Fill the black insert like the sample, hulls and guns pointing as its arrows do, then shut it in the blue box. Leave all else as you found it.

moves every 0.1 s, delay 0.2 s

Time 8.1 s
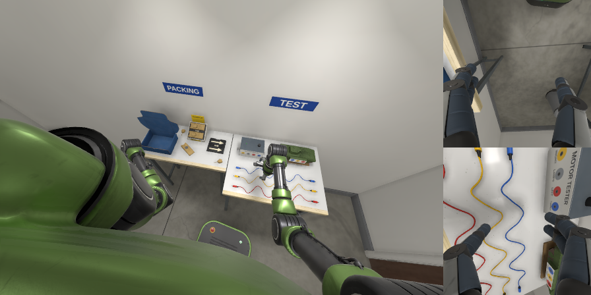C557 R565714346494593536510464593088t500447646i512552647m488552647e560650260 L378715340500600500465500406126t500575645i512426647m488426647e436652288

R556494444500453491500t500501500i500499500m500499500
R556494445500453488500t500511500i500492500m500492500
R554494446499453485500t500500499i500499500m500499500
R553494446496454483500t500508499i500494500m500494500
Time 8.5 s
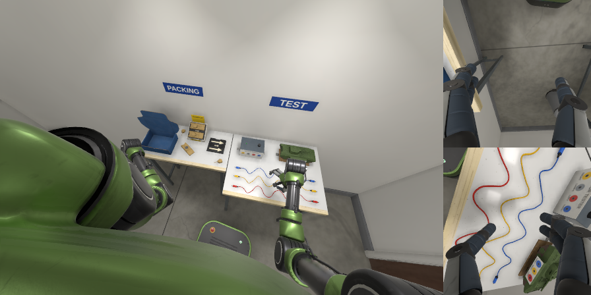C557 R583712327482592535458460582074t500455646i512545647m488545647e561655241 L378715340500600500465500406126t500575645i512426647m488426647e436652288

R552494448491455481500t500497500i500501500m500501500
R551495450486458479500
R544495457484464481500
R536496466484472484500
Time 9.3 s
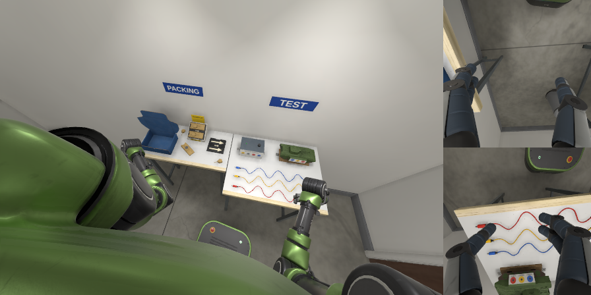C557 R613709297498600501402498520072t500455646i512544647m488544647e555656225 L378715340500600500465500406126t500575645i512426647m488426647e436652288

hold
hold
B501502502
B502507506
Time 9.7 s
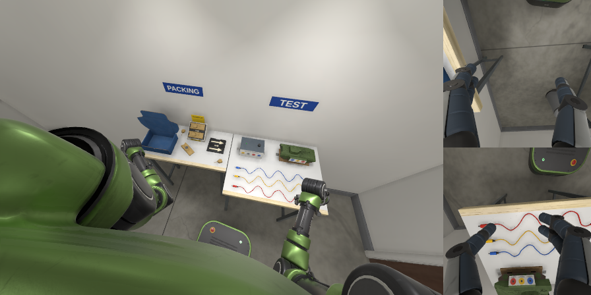C557 R614709296500600500402500519072t500455646i512544647m488544647e555656224 L378715340500600500465500406126t500575645i512426647m488426647e436652288

B505515511
R498499501 B507523517
B509531523
B511537528
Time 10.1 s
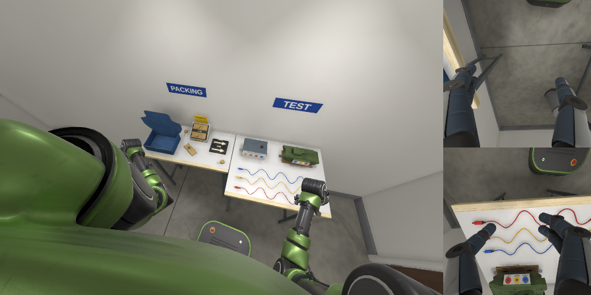C557 R613709297500600500402500519072t500455646i512544647m488544647e554656224 L377715341500600500465500406126t500575645i512426647m488426647e435652289

B512543533
B513549537
B515554541
B516557544
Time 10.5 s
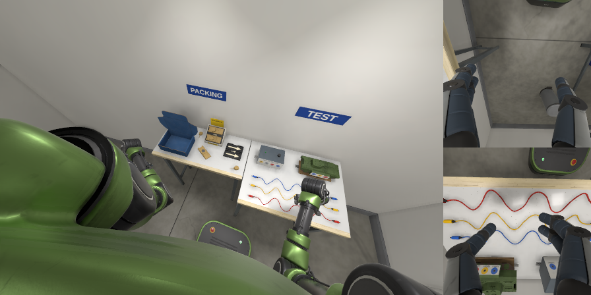C557 R614709297500600500402500519072t500455646i512544647m488544647e557656222 L377715340500600500465500406126t500575645i512426647m488426647e438652287

B516560546
B517563547
B517564549
B517565550
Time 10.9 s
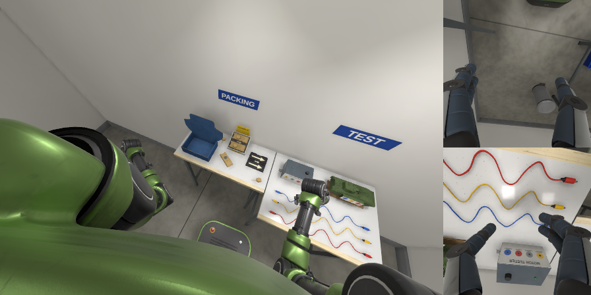C557 R614709297500600500402500519072t500455646i512544647m488544647e557656221 L377715340500600500465500406126t500575645i512426647m488426647e439652287

B517565549
B517563548
B517560546
B516557544
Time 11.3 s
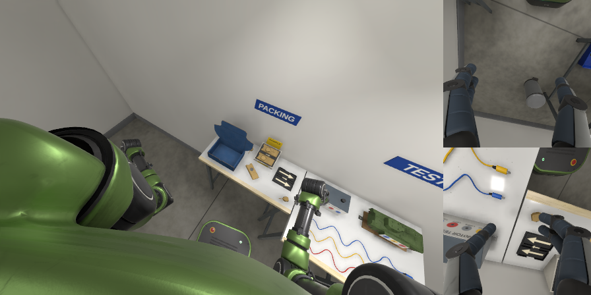C557 R614709296500600500402500519072t500455646i512544647m488544647e558656220 L378715340500600500465500406126t500575645i512426647m488426647e440652286

B515554541
B513549537
B512543533
B511537529
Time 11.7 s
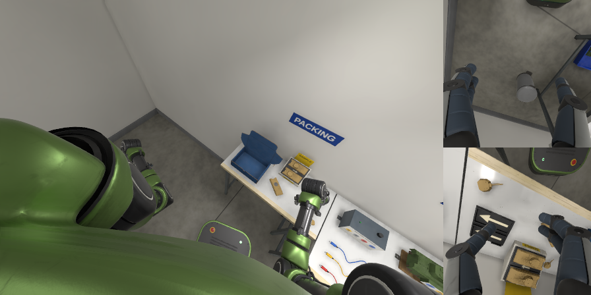C557 R614709296500600500402500519072t500455646i512544647m488544647e558656221 L378716339500600500465500406126t500575645i512426647m488426647e439652286

B509530524
B507523518
B505516512
B503509506
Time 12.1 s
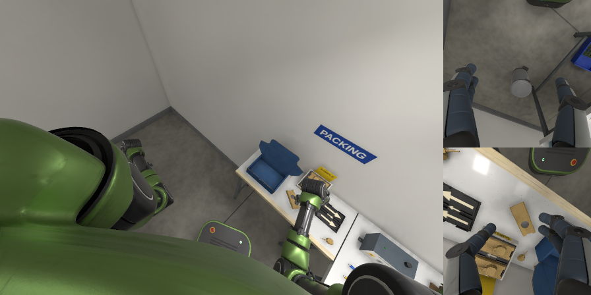C557 R615709296500600500402500519072t500455646i512544647m488544647e557656222 L379716339500600500465500406126t500575645i512426647m488426647e439652286

hold
hold
hold
hold
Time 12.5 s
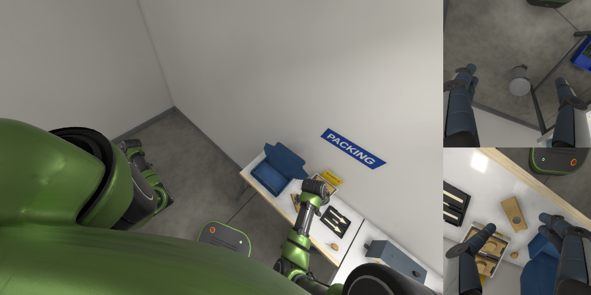C557 R615709296500600500402500519072t500455646i512544647m488544647e556656224 L378716339500600500465500406126t500575645i512426647m488426647e437652287

hold
hold
hold
hold
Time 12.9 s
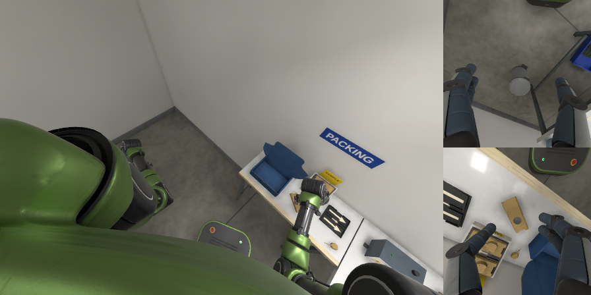C557 R614709297500600500402500519072t500455646i512544647m488544647e555656224 L378715340500600500465500406126t500575645i512426647m488426647e436652288

hold
R505517506500491500500
R509533514500482500500
R510543517500477500500
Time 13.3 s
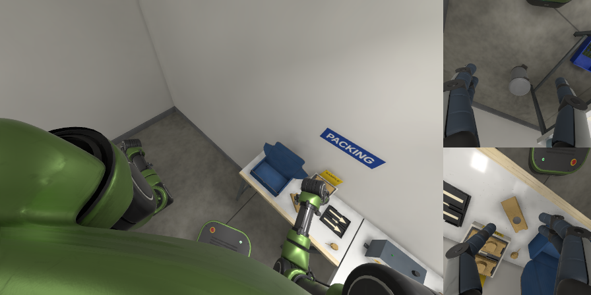C557 R614709297500600500402500518072t500455646i512544647m488544647e555656224 L378715340500600500465500406126t500575645i512426647m488426647e436652288

R508540515501478500500
R505527509501485500500
R502514503
hold
